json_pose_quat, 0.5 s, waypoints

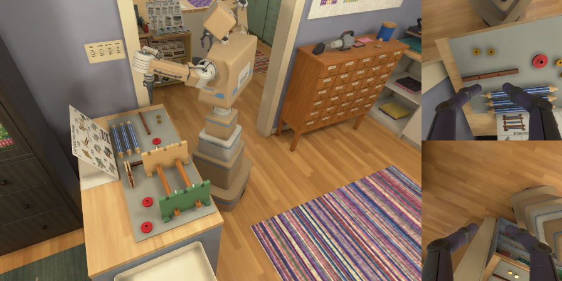R 314 -350 325, 17 0 -99, -93 34 -16, 44, tips 0 -31 146, 0 30 147. L 377 284 218, 11 -1 -99, -67 74 -8, 34, tips 0 26 146, 0 -25 147. Base. Camera -518 1306 1116, 30 -66 -69, -90 -44 3
{"right": {"position": [0.314, -0.350, 0.325], "rotation": [0.069, -0.571, 0.817, -0.048], "gripper": 0.044, "thumb": [0.000, -0.031, 0.146], "index": [0.000, 0.030, 0.147]}, "left": {"position": [0.377, 0.284, 0.218], "rotation": [0.050, -0.363, 0.930, -0.022], "gripper": 0.034, "thumb": [0.000, 0.026, 0.146], "index": [0.000, -0.025, 0.147]}, "base": [0.000, 0.000, 0.000]}

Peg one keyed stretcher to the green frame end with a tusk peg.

{"right": {"position": [0.314, -0.349, 0.325], "gripper": 0.045}, "left": {"position": [0.328, 0.435, 0.180], "rotation": [0.020, -0.617, 0.786, 0.028], "gripper": 0.035}}
